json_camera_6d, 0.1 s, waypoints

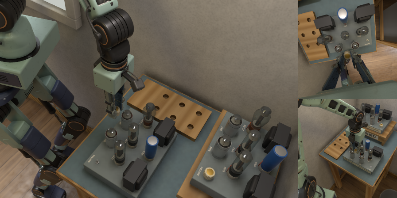R -96 26 809, -7 62 78, -47 67 -58, 24. Base. Camera 833, 8 -63 -78
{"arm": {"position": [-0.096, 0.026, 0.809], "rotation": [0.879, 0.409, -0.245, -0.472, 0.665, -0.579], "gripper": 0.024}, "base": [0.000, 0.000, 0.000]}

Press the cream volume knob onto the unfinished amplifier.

{"arm": {"position": [-0.128, 0.082, 0.770], "rotation": [0.875, 0.416, -0.246, -0.477, 0.662, -0.577], "gripper": 0.000}, "base": [0.000, 0.000, 0.001]}
